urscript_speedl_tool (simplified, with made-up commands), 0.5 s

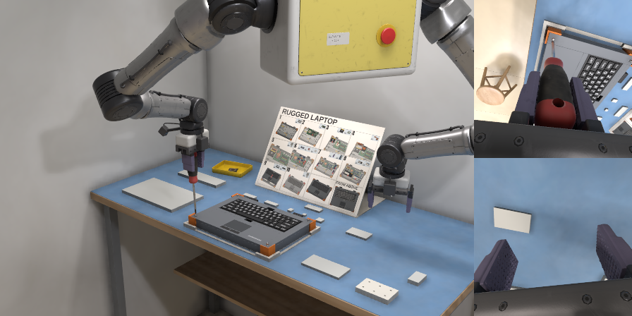R 430 709 1544, 6 98 17, 94 0 -34, 94. L -138 625 1653, 0 100 0, 60 0 80, 31. Base. Camera 829, 0 34 94, 100 1 0

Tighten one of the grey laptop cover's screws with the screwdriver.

right: speedl(in_tool([0.000, 0.000, 0.000, 0.00, 0.00, 0.00]), a=5)
right: rq_move(0)
left: speedl(in_tool([0.000, 0.000, 0.018, 0.01, 0.00, 0.04]), a=5)
left: rq_move(195)
set_base([0.000, 0.000, 0.000])
